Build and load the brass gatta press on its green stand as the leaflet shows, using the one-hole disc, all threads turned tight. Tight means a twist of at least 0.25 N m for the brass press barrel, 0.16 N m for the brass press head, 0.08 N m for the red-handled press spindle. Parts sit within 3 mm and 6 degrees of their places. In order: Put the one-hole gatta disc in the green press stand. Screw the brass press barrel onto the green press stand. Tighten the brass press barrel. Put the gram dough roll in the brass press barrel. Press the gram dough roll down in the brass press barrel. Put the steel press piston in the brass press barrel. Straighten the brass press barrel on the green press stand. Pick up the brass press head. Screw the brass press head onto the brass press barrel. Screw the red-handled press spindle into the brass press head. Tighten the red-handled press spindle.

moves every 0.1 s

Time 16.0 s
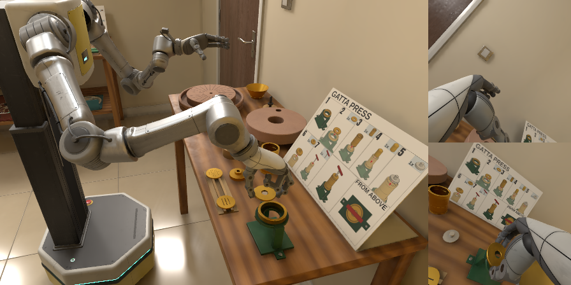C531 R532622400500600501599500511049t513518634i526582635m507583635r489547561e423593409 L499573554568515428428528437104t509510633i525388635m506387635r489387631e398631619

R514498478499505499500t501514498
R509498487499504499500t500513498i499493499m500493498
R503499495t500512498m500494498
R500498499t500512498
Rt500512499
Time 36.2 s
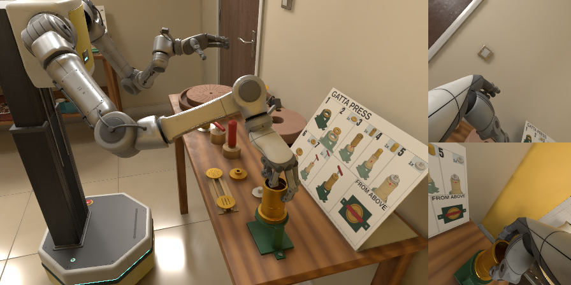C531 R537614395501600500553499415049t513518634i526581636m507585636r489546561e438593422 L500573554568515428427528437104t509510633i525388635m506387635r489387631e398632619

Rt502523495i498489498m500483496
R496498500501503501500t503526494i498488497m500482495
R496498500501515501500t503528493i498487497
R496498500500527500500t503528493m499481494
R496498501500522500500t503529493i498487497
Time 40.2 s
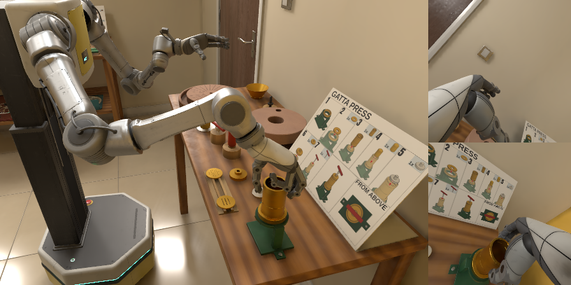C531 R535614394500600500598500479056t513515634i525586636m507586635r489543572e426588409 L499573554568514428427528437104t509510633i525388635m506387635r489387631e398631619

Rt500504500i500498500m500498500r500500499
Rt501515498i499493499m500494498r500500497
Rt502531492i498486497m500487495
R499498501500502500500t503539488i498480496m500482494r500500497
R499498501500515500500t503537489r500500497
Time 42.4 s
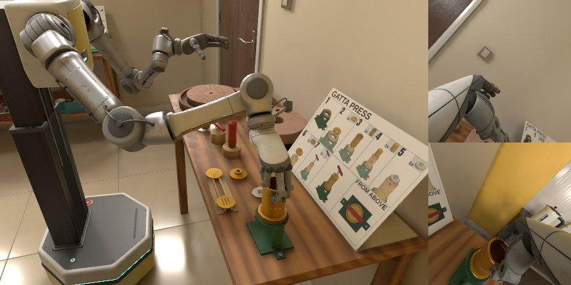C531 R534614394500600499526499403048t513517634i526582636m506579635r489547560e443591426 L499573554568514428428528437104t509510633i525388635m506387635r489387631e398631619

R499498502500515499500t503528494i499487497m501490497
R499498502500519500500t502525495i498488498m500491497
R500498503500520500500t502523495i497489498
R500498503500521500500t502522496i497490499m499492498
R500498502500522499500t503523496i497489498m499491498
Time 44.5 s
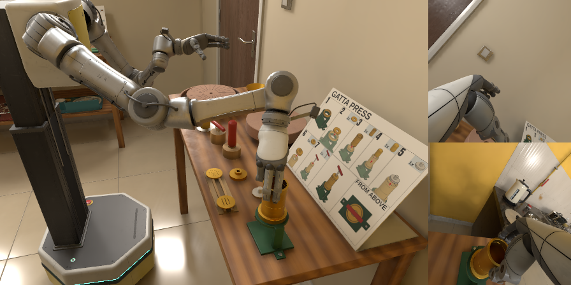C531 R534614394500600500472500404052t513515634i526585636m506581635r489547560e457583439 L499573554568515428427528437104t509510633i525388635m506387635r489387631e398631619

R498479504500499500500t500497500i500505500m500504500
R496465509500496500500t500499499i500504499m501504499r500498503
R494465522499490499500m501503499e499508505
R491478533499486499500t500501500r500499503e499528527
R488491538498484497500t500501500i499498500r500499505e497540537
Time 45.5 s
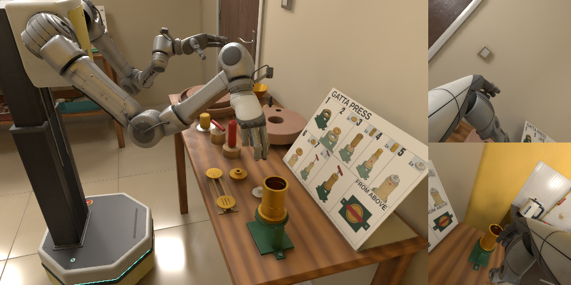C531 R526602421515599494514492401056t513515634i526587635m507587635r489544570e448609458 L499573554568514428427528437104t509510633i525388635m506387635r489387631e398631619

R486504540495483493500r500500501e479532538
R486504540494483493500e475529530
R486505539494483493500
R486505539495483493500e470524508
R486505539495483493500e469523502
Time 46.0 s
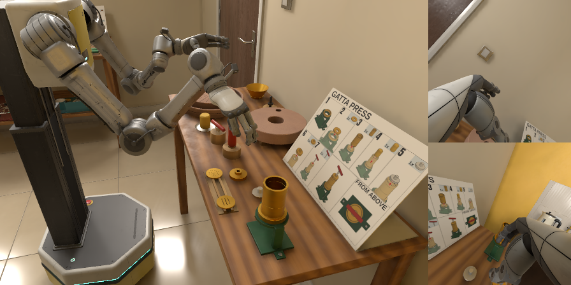C531 R520604441530595492541479411056t513515634i526587635m507587635r489544571e433624471 L499573554568514428427528437104t509510633i525388635m506387635r489387631e398631619

R487504539495483493500e468520496
R487504540495483493500e469517488
R486504541495482494500e471514488
R486506542496481497500e475512495
R487505544496481499500e481508501
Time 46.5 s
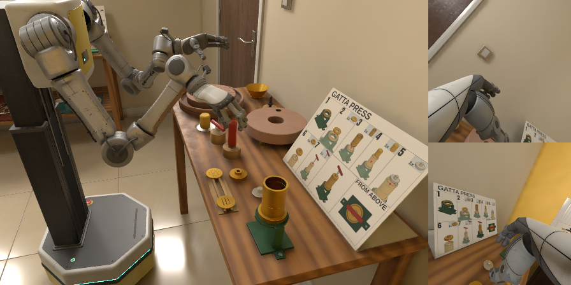C531 R513606462542591494563466430056t513515634i526587635m507587635r489544571e418633467 L499573554568514428427528437104t509510633i525388635m506387635r489387631e399631619

R487504545496481501500e484507502
R487504544496481501500e486506502
R487504543496481502500e491504501
R488505541497482504500e496502502
R490504538497483507500e506498504
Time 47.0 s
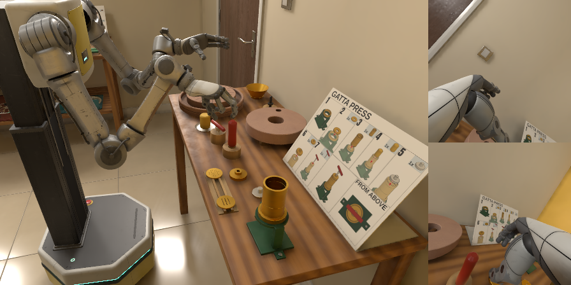C531 R506609484541591500583463457056t513515634i526587635m507587635r489544571e411636468 L499573554568514428427528437104t509510633i525388635m506387635r489387631e398631619

R491503536497484511500e514495506
R491503535497484512500
R491503536497484511500e518493504
R490506537497483510500e515493498
R489510538497483508500e512493494
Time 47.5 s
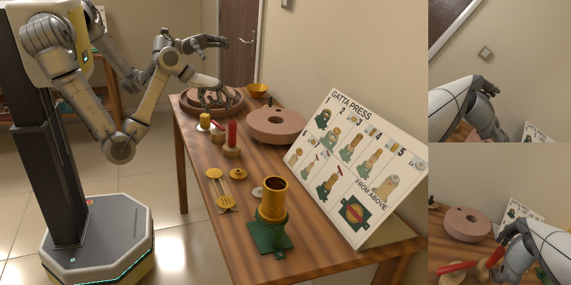C531 R501612503523597503596478485056t513515634i526586635m507587635r489544571e418633470 L499573554568514428428528437104t509510633i525388635m506387635r489387631e398631619

R489514540497482507500e507497499
R489516540497482506500e503500504
R489517541498481506500
R488517542498481506500
R488517541498482506500e505498507
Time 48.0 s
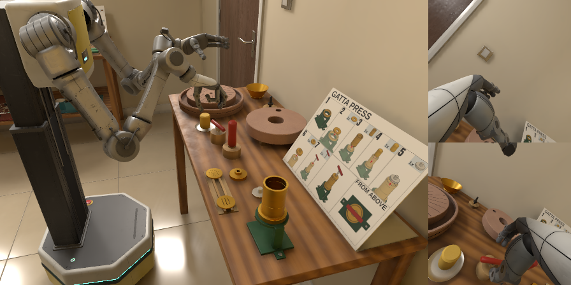C531 R495620524511599503598489519056t513515634i526587635m507587635r489544571e420632472 L499573554568514428428528437104t509510633i525388635m506387635r489387631e398631619

R489517540497482507500e513493498
R490516537497483507500e516491496
R491515534498485506500e512494502
R493512527500488504500
R494507518500492501500
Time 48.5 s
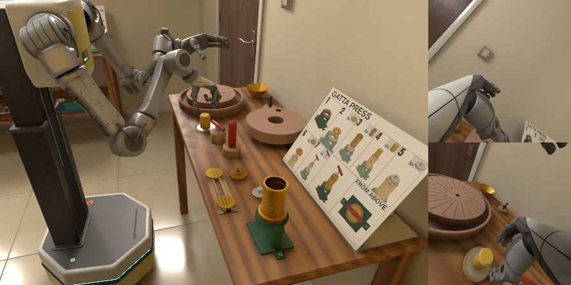C531 R489628542500600499589500545056t513515634i526587635m507587635r489544571e425629474 L499573554568514428428528437104t509510633i525388635m506387635r489387631e398631618

R496503509501496500500
R498501503
hold
R500500499500500500500
hold
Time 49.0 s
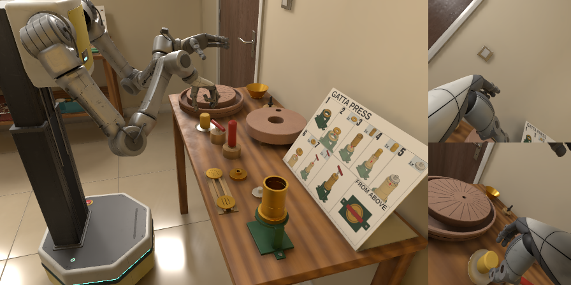C531 R488630544500600500587500549056t513515634i526586635m507587635r489544571e425630474 L499573554568514428427528437104t509510633i525388635m506387635r489387631e398631619

R499499500
hold
R499506499
R500517498
R500522498
R500520499
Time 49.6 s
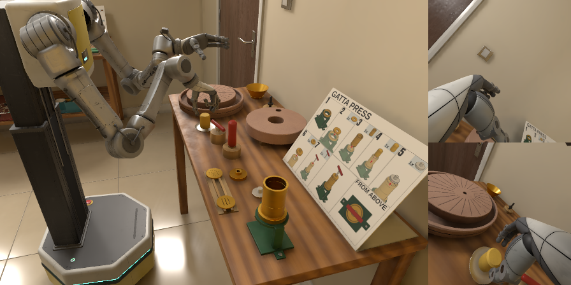C531 R489635544500600500587500549056t513515634i526587635m507587635r489544571e422631473 L499573554568514428427528437104t509510633i525388635m506387635r489387631e398631619

R500517500t501504500i500496500m500497500
R500514500t501505500i500495500m500496500
R499510500i500495500
Rt501504500i500495500m500496500
Ri500496500m500496500
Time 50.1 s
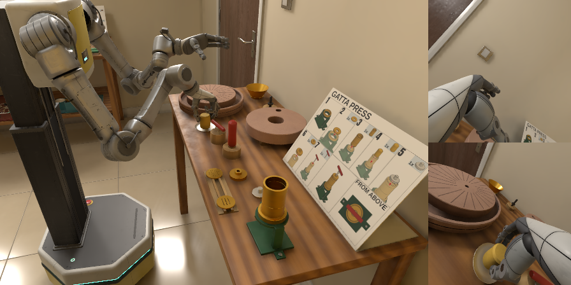C531 R489642544500600500587500549046t514520634i526581635m507582635r489544571e419633471 L499573554568514428427528437104t509510633i525388635m506387635r489387631e398631619

Rt500503500i500496500
Rt500503500i500496500m500496500
Rt501504500i500496500
Rt500499500i500501500m500496500
Rt500503500i500499500m499500500r500500499
Rt500504500r500500497
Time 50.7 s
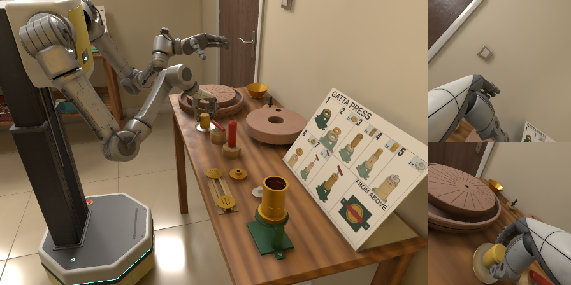C531 R489642544500600500587500549040t514521634i526577635m507578635r489544571e419633471 L499573554568514428427528437104t509510633i525388635m506387635r489387631e398631619

Rt500506500i500498500
Ri500497500m500498500r500500497
Rt500504499m501497499r500501497
Rt500504499i499496499
Rt500504499
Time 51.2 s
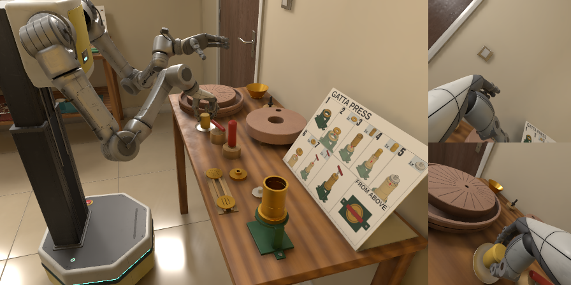C531 R489642544500600500587500549038t514523634i526575635m507578635r489545566e419633471 L499573554568514428427528437104t509510633i525388635m506387635r489387631e398631619

Rt500504499m500498500r500500499
R500500499t500505499i500498500
hold
hold
R500481496t500504500
R502462491
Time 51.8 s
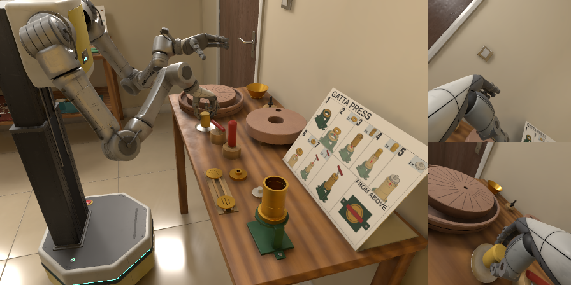C531 R489637543500600500587500549037t514524634i526576636m507577635r489544565e420632471 L499573554568514428427528437104t509510633i525388635m506387635r489387631e398631619

R504449485500501499500
R505448480500502500500
R507452471500503500500t499503499
R510458462500503500500t499503499
R513466454500504500500t499504499i500497499m500497499
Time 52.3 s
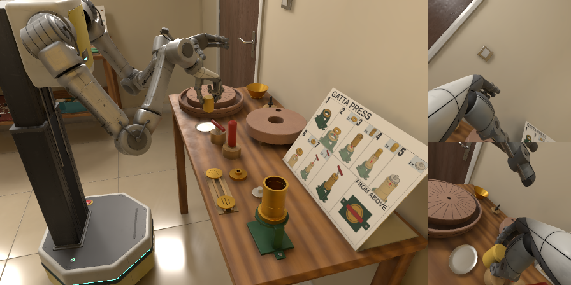C531 R494614529501600500589499545036t514524634i526575636m507577635r489544565e431625469 L499573555568514428427528437104t509510633i525388635m506387635r489387631e398631619

R514472451500504500500t499505499e513485473
R514475449500504500500t499505500e514478456
R514476448499505500500t499505500m500498500e514469440
R514479448499505500500t499505499e509462432
R514483447500505500500t499505499e501461433
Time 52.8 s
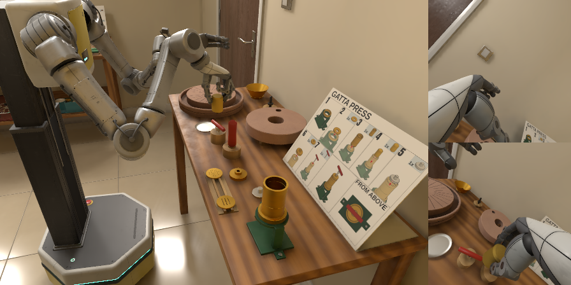C531 R502603502500600500593500537035t514524634i526575635m507577635r489544565e438612445 L499573554568514428427528437104t509510633i525388635m506387635r489387631e398631619

R514487446500505500500t499504499e492470446
R515491446500505500500t499504499
R516492446500504500500t499504499
R515493446500505500500t499504499
R515493446500505499500t499504499
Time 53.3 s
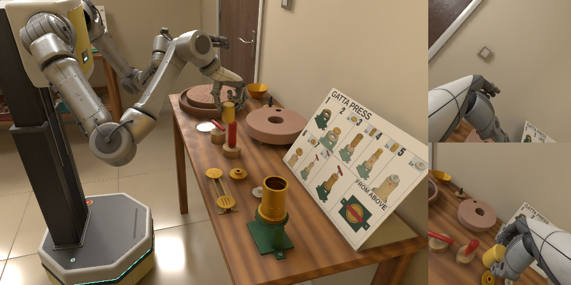C531 R511599474500600501596500529035t514524634i526575635m507577635r489544565e432602424 L499573554568514428427528437104t509510633i525388635m506387635r489387631e398631619

R515493446500505499500t499504499
R515493446499505500500t499504499
R515493446499505500500t499504499
R515493446499505499500t499504499
R515492446499505499500t499504500
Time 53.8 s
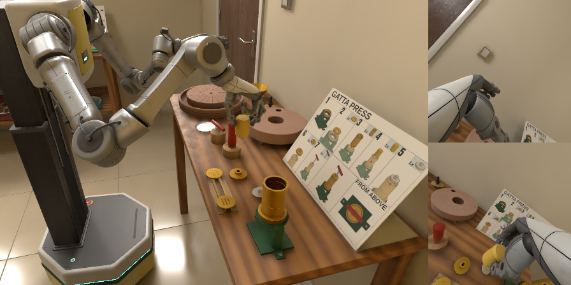C531 R520596445500600501598500521035t514524634i526575635m507577635r489544565e428595414 L499573554568515428427528437104t509510633i525388635m506387635r489387631e398631619

R515492446499505500500t499504500
R515492446499505500500t499504500
R515493446500505499500t499504499m500498499e504486494
R515493446500505499500t499504499
R515494446499505499500t499504499
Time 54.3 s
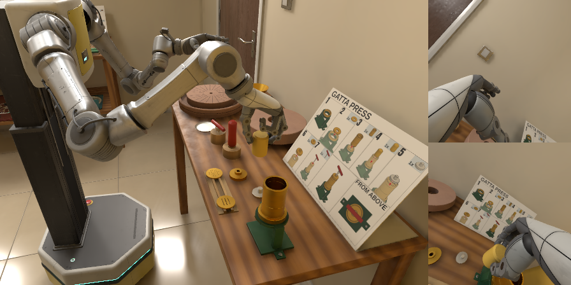C531 R529593417500600501599500513035t514524634i526575635m507576635r489544565e428587409 L499573554568515428427528437104t509510633i525388635m506387635r489387631e398631619

R514495448499505499500t499504499
R513497453499504499500t499504499i499498500
R511498460499504499500t499504499
R507500472t499504499
R504502484t499504500i500498500
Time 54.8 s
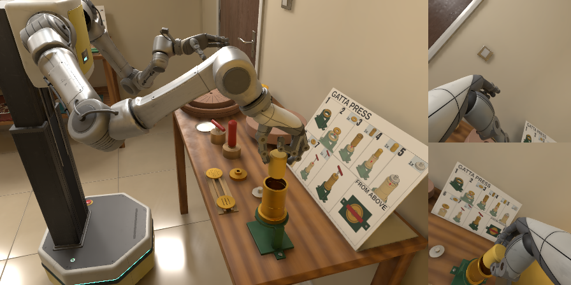C531 R536593396500600501600500507035t514524634i525575635m507576635r489544565e432578408 L499573554568515428427528437104t509510633i525388635m506387635r489387631e398631619

R501501494498501500500t499504500
Rt499504500
R499498502t499504499
Rt498504499
Rt498504499
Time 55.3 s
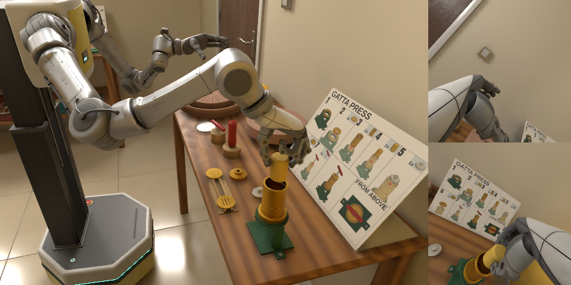C531 R536594395500600500600500506035t514524634i526575636m507576635r489544565e433578408 L499573554568515428427528437104t509510633i525388635m506387635r489387631e398631619

Rt498504499
Rt498504499
Rt498504499
Rt498504499
Rt498504499
R498498502t498504499
R498497502t498504499
Rt498504500
Rt498504500
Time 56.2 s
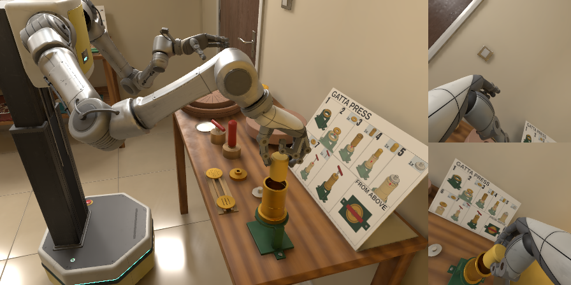C531 R536594395500600500600500506035t514524634i526575636m507576635r489544565e433578408 L499573554568514428427528437104t509510633i525388635m506387635r489387631e398631619

Rt498504499
Rt498505499m500497500
R498502501t498505499
R498509502501499500500t498505499
R498516502t498505499i500497499
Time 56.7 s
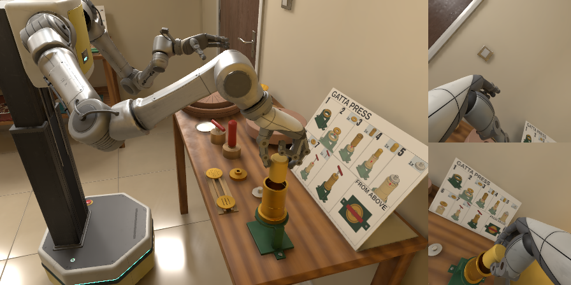C531 R536595395500600500600500507035t514524634i526575636m507576635r489544565e432579408 L499573554568514428427528437104t509510633i525388635m506387635r489387631e398631619

R499520501t498505499
R498520501t498505499
R498517501t498505499i500498500
R499511501t499503499i500499500m500499499
R499506501t500499500i499500500m500501500
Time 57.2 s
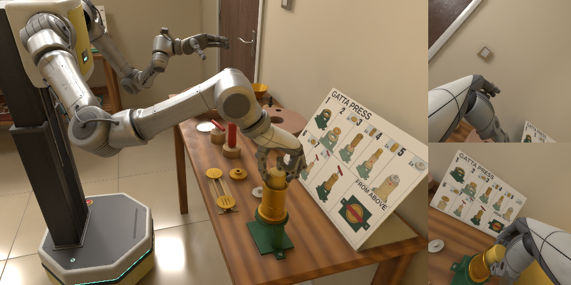C531 R536605395500600501600500507035t514524634i526574635m507576635r489544565e431583409 L499573554568515428427528437104t509510633i525388635m506387635r489387631e398631619

Ri500501500
R498499501t500499500m500501500
Rt500499500i500501500m500501500
Rt499497500i500505500m500504500r500499502
Ri500506500m500505500r500499504
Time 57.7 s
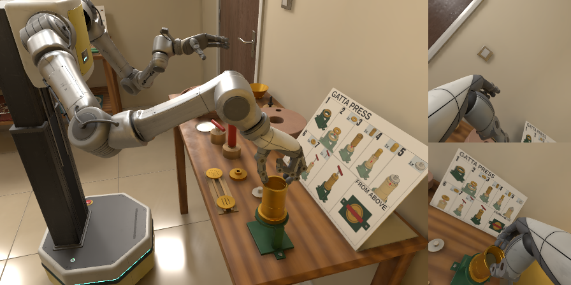C531 R536606395500600501600500507039t514522634i526576635m507578635r489544566e430584409 L499573554568514428427528437104t509510633i525388635m506387635r489387631e398631619

Rr500499505
hold
Rr500500502
hold
R499494501
